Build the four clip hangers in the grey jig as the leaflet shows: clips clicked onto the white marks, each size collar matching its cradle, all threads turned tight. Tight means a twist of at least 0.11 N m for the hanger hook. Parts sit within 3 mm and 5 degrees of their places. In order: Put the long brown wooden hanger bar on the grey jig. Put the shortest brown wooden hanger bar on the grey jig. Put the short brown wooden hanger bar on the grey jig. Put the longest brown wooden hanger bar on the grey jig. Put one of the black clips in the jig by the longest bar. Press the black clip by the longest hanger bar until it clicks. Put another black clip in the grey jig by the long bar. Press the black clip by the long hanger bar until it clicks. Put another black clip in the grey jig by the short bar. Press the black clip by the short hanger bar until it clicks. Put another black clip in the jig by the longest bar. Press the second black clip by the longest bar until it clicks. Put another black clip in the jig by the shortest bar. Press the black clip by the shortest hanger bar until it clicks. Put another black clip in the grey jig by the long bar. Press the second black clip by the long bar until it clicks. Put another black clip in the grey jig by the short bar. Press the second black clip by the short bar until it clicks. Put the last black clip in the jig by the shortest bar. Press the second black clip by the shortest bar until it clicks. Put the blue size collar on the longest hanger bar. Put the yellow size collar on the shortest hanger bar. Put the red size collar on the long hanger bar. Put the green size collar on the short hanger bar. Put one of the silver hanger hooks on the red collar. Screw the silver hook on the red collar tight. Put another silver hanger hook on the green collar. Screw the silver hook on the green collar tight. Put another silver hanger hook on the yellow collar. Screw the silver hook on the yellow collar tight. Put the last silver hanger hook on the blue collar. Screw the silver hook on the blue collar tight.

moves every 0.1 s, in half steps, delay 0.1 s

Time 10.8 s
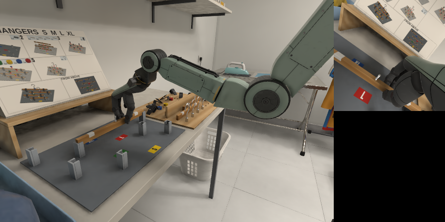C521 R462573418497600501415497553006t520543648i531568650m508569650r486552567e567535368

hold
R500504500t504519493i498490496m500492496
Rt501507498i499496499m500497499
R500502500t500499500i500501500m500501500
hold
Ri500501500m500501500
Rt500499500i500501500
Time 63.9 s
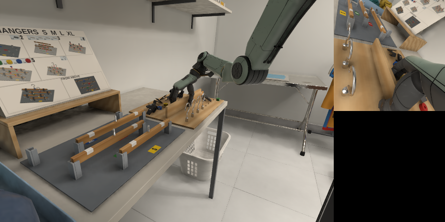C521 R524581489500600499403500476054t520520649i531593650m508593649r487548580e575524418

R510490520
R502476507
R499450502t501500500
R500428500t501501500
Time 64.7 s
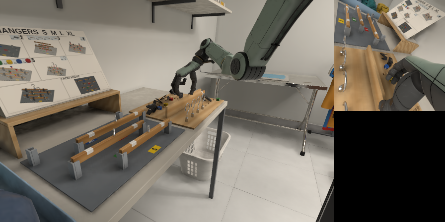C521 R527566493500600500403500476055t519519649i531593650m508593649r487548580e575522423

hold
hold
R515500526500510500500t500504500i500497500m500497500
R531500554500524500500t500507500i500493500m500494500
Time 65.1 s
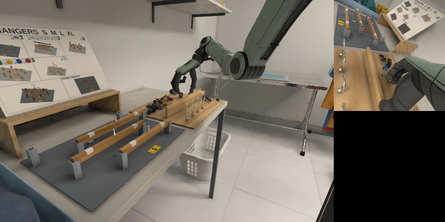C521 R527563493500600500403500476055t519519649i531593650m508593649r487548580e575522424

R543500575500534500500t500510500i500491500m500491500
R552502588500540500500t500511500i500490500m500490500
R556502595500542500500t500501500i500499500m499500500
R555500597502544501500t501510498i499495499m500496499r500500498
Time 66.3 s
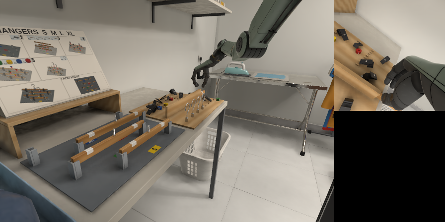C521 R556566543499600498414500552023t520536648i531578650m508579649r487549579e586503448

Ri500502501m500501501
hold
R500504500
R499524502r500501500
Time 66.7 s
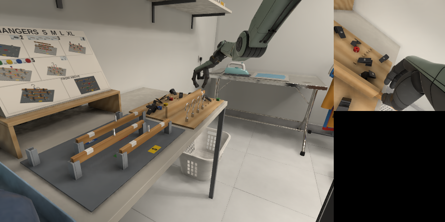C521 R556567545500600500415500553023t520535649i530578650m508578650r487548579e586503448

R497542503
R497548501
R497542501
R500536500
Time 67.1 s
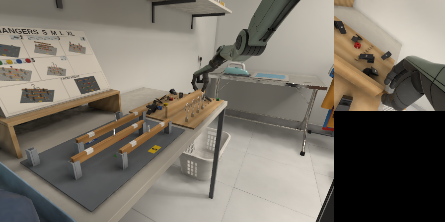C521 R556575545500600499415500553024t520535649i530578650m508578650r487549579e586501449

R500528500
R500516500
hold
hold
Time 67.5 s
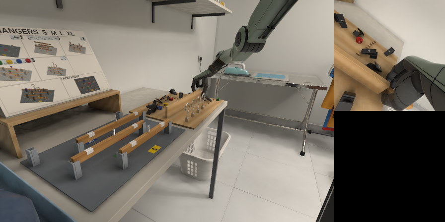C521 R556581545500600499415500553024t520535649i530578650m508578650r487549579e586499452

R500500500500502500500t500502500i501497500m500498500
Rt500505500i500494500m500495500
Rt500505500i500493500m500494500
Rt500505500i500493500m500494500
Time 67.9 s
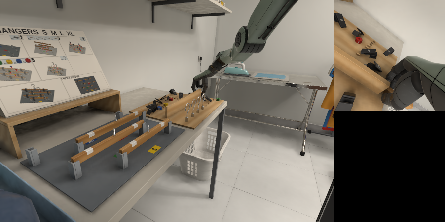C521 R556581545500600500416500554018t520538649i531574651m508574650r487549579e586499451

Rt500504500i500493499m500494500
Rt500504500i500492499m500494500
Rt500499500i500498500m500494500
Rt501511497i499494498m500496498r500500499
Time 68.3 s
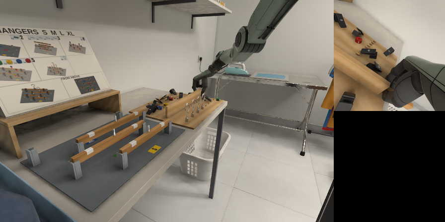C521 R556581545500600500416500554009t520540649i531568651m508568651r487549579e586499451

Rt502522492i497490496m499492495r500500496
Rt503531488i497486494m499489493
R500498500m499488493r500500496
R500484500i497484493m499487493r500500497
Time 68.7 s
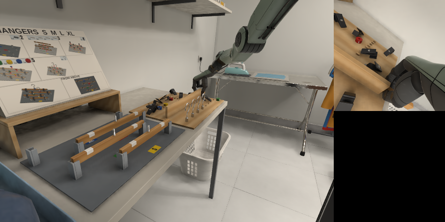C521 R556581545500600500416500554006t520542648i531567650m508567650r487549576e586499451

R498468499501500498500i497484494r500500497
R498450499r500501497
R500442500
R500462500i496485494r500501497
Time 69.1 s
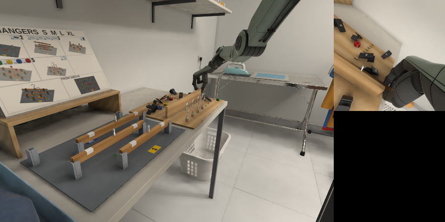C521 R556573545501600500416500554006t520542648i532567650m509567650r487549572e586502448

R500488500
Rr500501497
hold
R499494497
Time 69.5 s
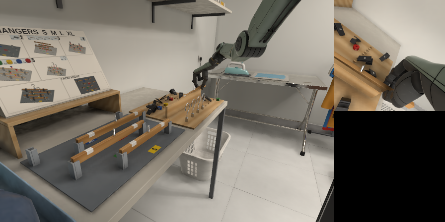C521 R556570545501600500416501554006t519542648i531567650m509567649r487551568e586503448

R490468491
R481442479
R469430465
R458432453497500501500
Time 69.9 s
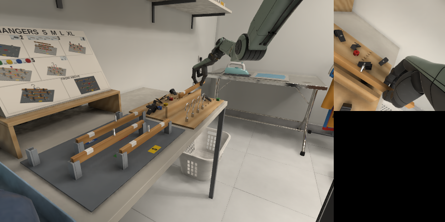C521 R553562542501600500416500554006t519542648i531567650m509567649r487551568e585506445

R445444441
R429462425
R420480414497500501500
R417494411
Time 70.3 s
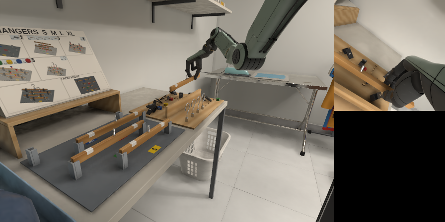C521 R540551528500600500416500554006t519542648i531567650m509567649r487551568e580514435

R416500408497500503500
R416500408
R418500409495498503500
R418500409
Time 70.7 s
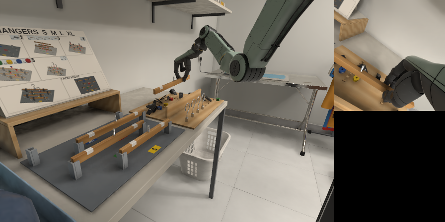C521 R521550508499600500416499555006t519542648i531567650m509567649r487551568e574523421

R417500411
R417500411
R417500411
R420500409497498503500
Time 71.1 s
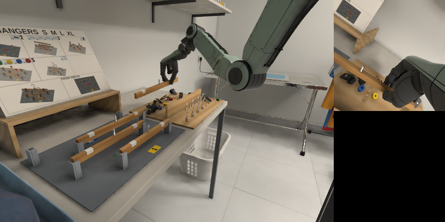C521 R503550488499600498416500554006t519542648i531567650m509567649r487551568e569528409

R419498411
R417498411t504529488m498487494r500501500
R417498411499500504500
R418500409
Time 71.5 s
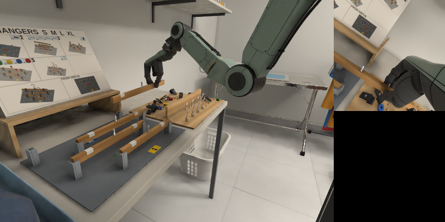C521 R484550468498600498416499554006t519542648i531567651m508567650r487551568e565530400

R420500409
R417498411497498503500
R417498411
R419498411
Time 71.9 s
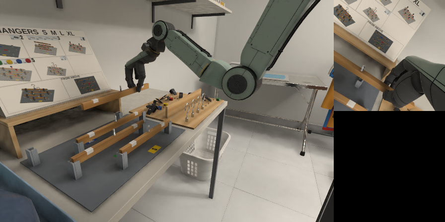C521 R466550448496600497415499553006t519542648i531567651m507567650r487552568e560530393

R420502409499500504500
R418502409
R426518417
R440546432
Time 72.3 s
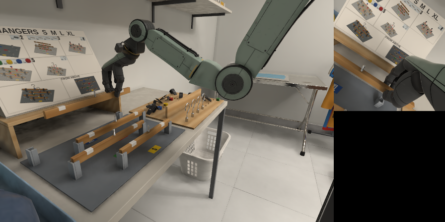C521 R448551428495600497416498553006t519542648i531567651m507567650r487552568e552529388

R460564456
R483562482
R499546497
R503520503
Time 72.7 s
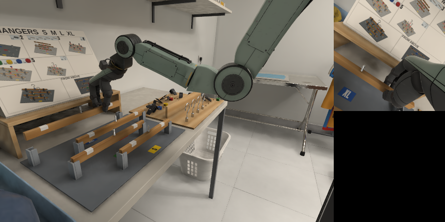C521 R440562420496600497415498553006t519542648i531567651m507567650r487552568e550528385

hold
R502500501
hold
hold
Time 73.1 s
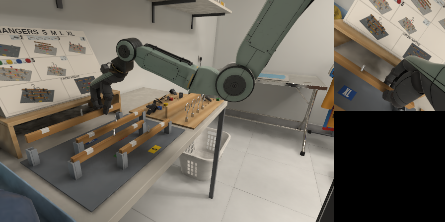C521 R440565420495600496415497553006t519542648i531567651m507567650r487552568e551529384

R500502500
R500504500
R500506500497498501500i497484493m500487494
R503506499
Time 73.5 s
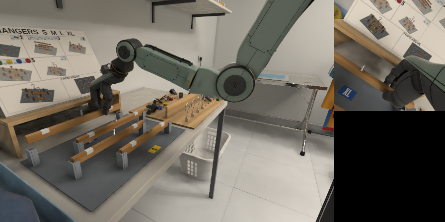C521 R440566420494600496415497553006t519542648i531567651m507567650r487552568e551529384

R503506499
R501506498
R501506498
R501506498500498500500
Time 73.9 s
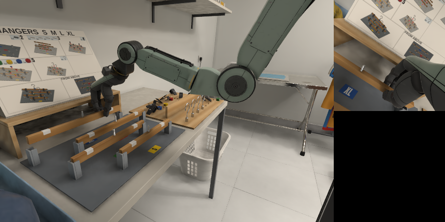C521 R441567420494600495415498553006t519542648i531567650m508568650r487552568e552529384

R500506500
R502504501
hold
R500500500
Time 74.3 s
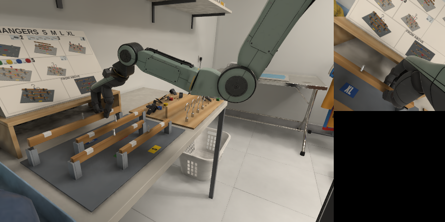C521 R441568420494600496415498552006t519542648i531567650m508568650r487552568e552529384

hold
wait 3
R501498498
R501498498502500501500
hold
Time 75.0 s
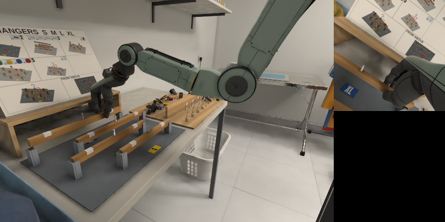C521 R441568420494600496415497552006t519542648i531567650m508568650r487552568e552529384

R500500500500502500500
hold
R500498500
hold
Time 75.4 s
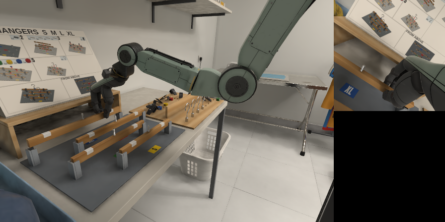C521 R441569420494600496415497553006t519542648i531567650m508568650r487552568e553529384

R500498500502500501500
hold
hold
hold
R501502503498502499500
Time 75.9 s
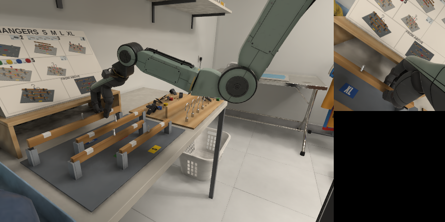C521 R441568420494600497415496553006t519542648i531567650m508568650r487552568e553529384

R501506503
R500506500
R500510500500500500500
R500514500
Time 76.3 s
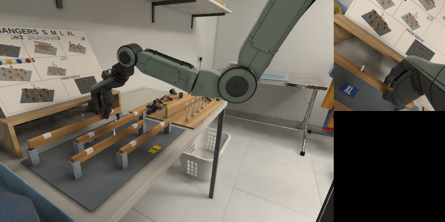C521 R441569420495600497415497553006t519542648i531567650m508568650r487552568e553529384

R500518500
R502520501
R502512501
hold
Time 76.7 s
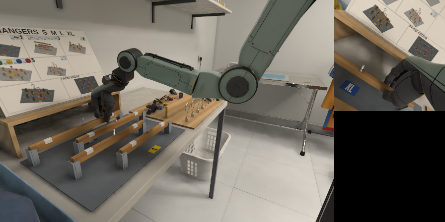C521 R441573420495600497415497553006t519542648i531567650m508568650r487552568e553530384

hold
Rt504522492i497488495m499490495
Rt501507498i499496499m500496499
Rt500499500i500501500m500501500
hold
R500502500i500501500
Rt500499500m500501500
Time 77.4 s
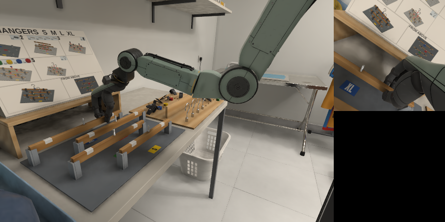C521 R441573420495600497415497553010t519540649i531569651m508569650r487552568e553530384

Rt500497500i500503500m500503500
Rt500494500i500510500m500508500r500499503
Rt500493500i500509499m500508499r500499506
Rt500497500i500505499r500499506
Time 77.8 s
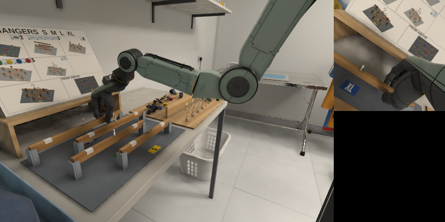C521 R441573420495600497415497553020t519536649i531575651m508575650r487551570e553530384

Rm500501500r500499506
Rr500498505
Rr500498505
hold
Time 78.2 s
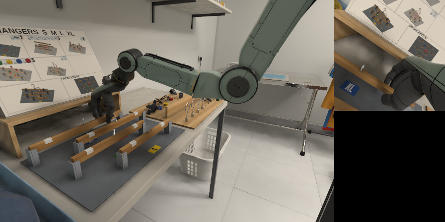C521 R441573420495600497415497553025t519534649i531578650m508578650r487549577e553530384

R500498500
hold
R500492500
R500464500
R500432500
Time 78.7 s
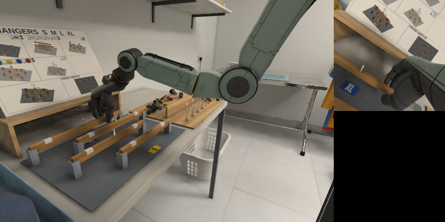C521 R441573420495600497415497553025t519534649i531578650m508577650r487548580e553530384

R500422500
R500432500501500498500
R500460500
hold
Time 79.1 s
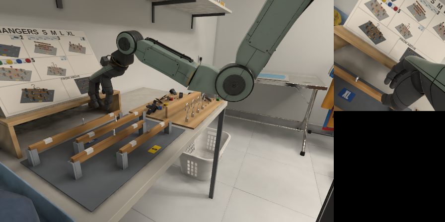C521 R441558420494600497416497553025t519534649i531578650m508577650r487548580e550528385

hold
hold
hold
Rt500495501i500507502m499496497
Rt500481503i497522504m498482483
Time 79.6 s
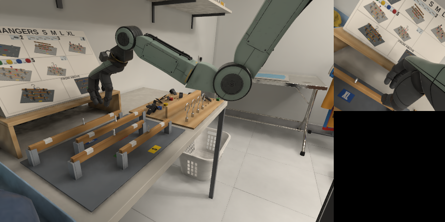C521 R441556420495600497415497553025t519534649i531578650m508577650r487548580e549528385

Rt500467502i495533502m499476462
Rt501464499i492536497m500484454
Rt500472496i493525495m501494461
Ri494512496m501500480
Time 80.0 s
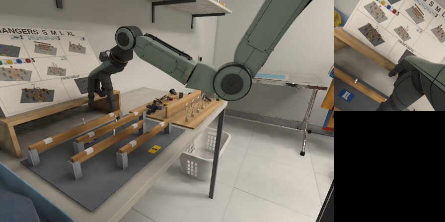C521 R441556420495600497415497553069t520497650i524618651m507553604r487548580e549528385

Rm501500492
hold
hold
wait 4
R530484491t501502501i500491502
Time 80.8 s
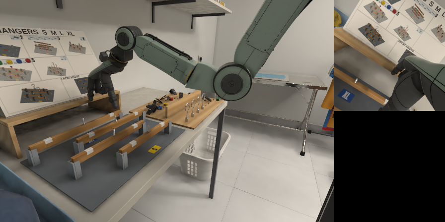C521 R441556420495600497415497553083t519487648i520625648m508553590r487548580e549528385

R560468481t501506501i500488502
R568464478t500509501i500487501
R559470481t500511501i500489500
R535484490i500490499
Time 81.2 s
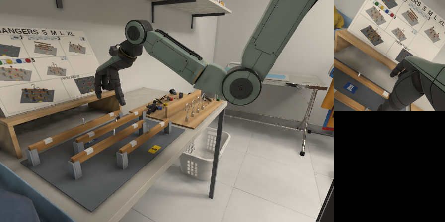C521 R451551417494600498416497553072t520492648i520612650m508553590r487548580e556531382

R511496497t500506499i500490500
Rt500504498i500490500
Rt500507499i500489500
Rt500509500i500489500
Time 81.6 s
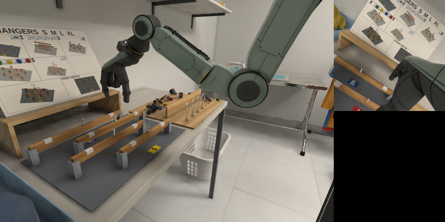C521 R455549415495600497415497553054t520503649i520599650m508553590r487548580e559532382

Rt500510500i500489500 B500500498
Rt500511500i500496500 B502500493
Rt500511500i500496500 B504500485
Rt500511500i500496500 B507500476
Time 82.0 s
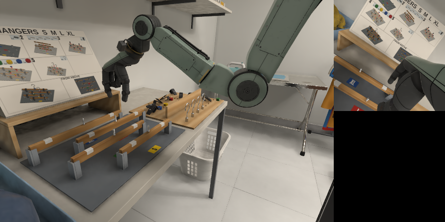C521 R456548417495600497416497554036t520515649i520586650m508553590r487548580e559532382

Rt500511500 B509500468
R501500504t500502500i500496500m500500499 B510500460
Rt500510498i501487497m500500497r500500498 B512499454
Rt500501500i499500500m499500500r500501500 B514499448
